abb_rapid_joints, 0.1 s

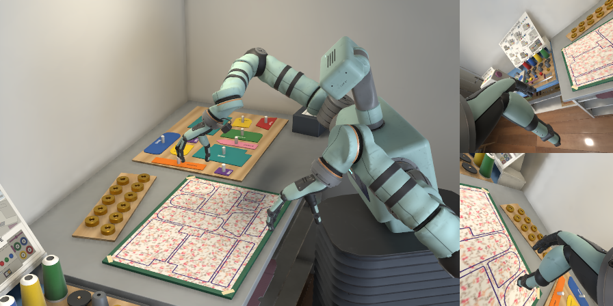R joints 126 67 -90 112 -133 92 -122, 584 -141 156, 0 0 -100, 99 -17 0, 58, tips 13 3 105, 20 72 106, 5 76 105. L joints 0 96 63 122 135 -115 76, 418 374 256, 0 0 -100, -100 0 0, 81, tips 13 10 103, 18 -89 104, 3 -90 105. Torso joints 106. Base. Camera 683 1300 885, -13 -89 -44, -99 14 0
T_ROB_R: MoveAbsJ [126.1,67.0,-90.3,112.3,-133.0,92.3,-121.8], vmax, fine, tool0;
T_ROB_R: g_MoveTo 57.9;
T_ROB_R: Set_thumb [12.9,3.4,104.6];
T_ROB_R: Set_index [19.7,72.2,105.6];
T_ROB_R: Set_middle [5.5,75.6,105.3];
T_ROB_L: MoveAbsJ [-0.1,96.2,63.0,122.1,134.8,-115.1,76.0], vmax, fine, tool0;
T_ROB_L: g_MoveTo 80.6;
T_ROB_L: Set_thumb [12.7,10.4,103.3];
T_ROB_L: Set_index [17.8,-89.1,104.3];
T_ROB_L: Set_middle [3.4,-89.5,105.2];
Set_torso [105.9];
Set_base [0.0,0.0,0.0];

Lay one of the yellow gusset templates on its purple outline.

T_ROB_R: MoveAbsJ [124.8,74.0,-92.6,113.6,-135.0,93.7,-120.3], vmax, fine, tool0;
T_ROB_R: g_MoveTo 42.8;
T_ROB_R: Set_thumb [12.9,11.7,104.6];
T_ROB_R: Set_index [19.7,67.2,105.6];
T_ROB_R: Set_middle [5.5,67.1,105.3];
T_ROB_L: MoveAbsJ [-0.1,96.2,63.0,122.0,134.8,-115.2,76.0], vmax, fine, tool0;
Set_base [0.1,0.1,0.0];
